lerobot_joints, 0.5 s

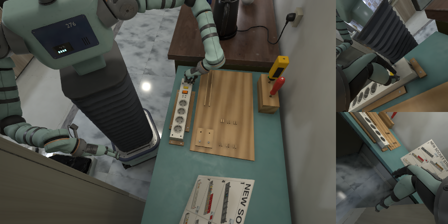R joints 34 29 -38 101 75 -82 12, 439 -50 109, 0 0 -100, 47 88 0, 81, tips 13 -10 103, 18 89 104, 3 90 105. L joints -7 82 -23 97 144 -91 -93, 217 438 67, -2 -4 -100, 40 91 -5, 0, tips 12 -29 104, 13 -48 105, 5 -37 61. Torso joints 370. Base. Camera 769 163 819, -50 12 -86, 38 92 -9
{"right_j1.pos": 34.3, "right_j2.pos": 28.6, "right_j3.pos": -38.0, "right_j4.pos": 101.2, "right_j5.pos": 74.7, "right_j6.pos": -82.0, "right_j7.pos": 12.3, "right_grip.pos": 100, "right_thumb_x.pos": 12.6, "right_thumb_y.pos": -10.4, "right_thumb_z.pos": 103.3, "right_index_x.pos": 17.8, "right_index_y.pos": 89.0, "right_index_z.pos": 104.3, "right_middle_x.pos": 3.4, "right_middle_y.pos": 89.6, "right_middle_z.pos": 105.3, "left_j1.pos": -7.3, "left_j2.pos": 82.3, "left_j3.pos": -22.6, "left_j4.pos": 96.7, "left_j5.pos": 143.9, "left_j6.pos": -90.9, "left_j7.pos": -93.3, "left_grip.pos": 1, "left_thumb_x.pos": 12.4, "left_thumb_y.pos": -29.3, "left_thumb_z.pos": 104.4, "left_index_x.pos": 13.4, "left_index_y.pos": -48.0, "left_index_z.pos": 105.1, "left_middle_x.pos": 5.3, "left_middle_y.pos": -36.7, "left_middle_z.pos": 61.3, "t1.pos": 369.6, "forward.pos": 0.0, "left.pos": 0.0, "turn_left.pos": 0.0}

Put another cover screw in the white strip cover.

{"right_j1.pos": 34.3, "right_j2.pos": 28.6, "right_j3.pos": -38.0, "right_j4.pos": 101.2, "right_j5.pos": 74.7, "right_j6.pos": -82.0, "right_j7.pos": 12.3, "right_grip.pos": 100, "right_thumb_x.pos": 12.6, "right_thumb_y.pos": -10.3, "right_thumb_z.pos": 103.3, "right_index_x.pos": 17.8, "right_index_y.pos": 89.0, "right_index_z.pos": 104.3, "right_middle_x.pos": 3.4, "right_middle_y.pos": 89.6, "right_middle_z.pos": 105.3, "left_j1.pos": -7.1, "left_j2.pos": 82.0, "left_j3.pos": -22.8, "left_j4.pos": 96.1, "left_j5.pos": 143.9, "left_j6.pos": -91.2, "left_j7.pos": -93.4, "left_grip.pos": 0, "left_thumb_x.pos": 12.6, "left_thumb_y.pos": -31.0, "left_thumb_z.pos": 103.9, "left_index_x.pos": 13.2, "left_index_y.pos": -46.8, "left_index_z.pos": 105.1, "left_middle_x.pos": 5.2, "left_middle_y.pos": -36.5, "left_middle_z.pos": 61.4, "t1.pos": 369.6, "forward.pos": 0.0, "left.pos": 0.0, "turn_left.pos": 0.0}
